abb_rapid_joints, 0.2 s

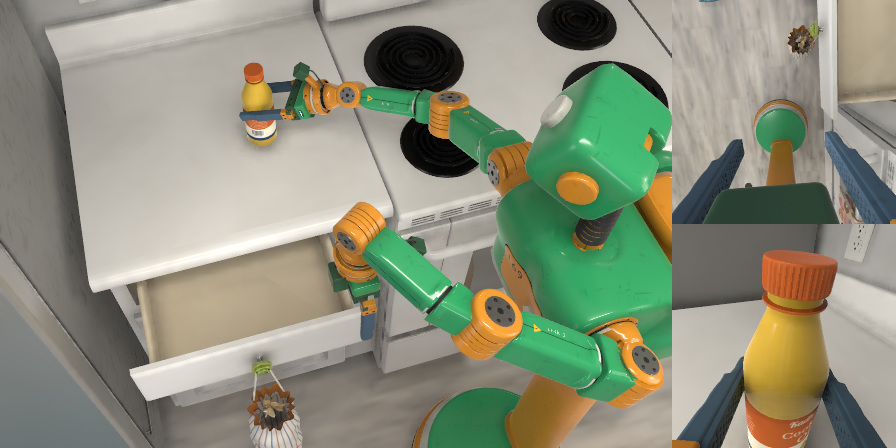R joints 2 67 4 50 -71 12 -43, 426 -633 281, 82 -47 -34, -50 -87 0, 62. L joints 115 -18 -89 36 -70 105 -123, 377 -61 405, 0 0 -100, 0 -100 0, 80. Torso joints 866. Camera 547 430 1450, -15 -52 -84, -96 29 -1
T_ROB_R: MoveAbsJ [1.8,66.9,4.1,50.1,-70.6,12.5,-43.3], vmax, fine, tool0;
T_ROB_R: g_MoveTo 62.2;
T_ROB_L: MoveAbsJ [115.4,-17.9,-88.9,36.2,-69.7,105.2,-122.9], vmax, fine, tool0;
T_ROB_L: g_MoveTo 80.0;
Set_torso [866.2];

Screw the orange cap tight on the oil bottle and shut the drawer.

T_ROB_R: MoveAbsJ [0.9,67.3,4.2,50.8,-70.4,12.1,-42.6], vmax, fine, tool0;
T_ROB_R: g_MoveTo 52.2;
T_ROB_L: MoveAbsJ [115.4,-17.6,-88.8,36.8,-69.7,105.1,-122.6], vmax, fine, tool0;
